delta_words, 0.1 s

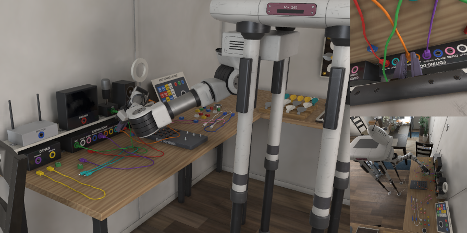R -257 594 1682, -46 82 33, -57 1 -82, 11. Base. Camera 665, 0 30 95, 100 -1 0

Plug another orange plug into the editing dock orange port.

R left 18 up 11 near 1 ccw 1 close 11 B500500500
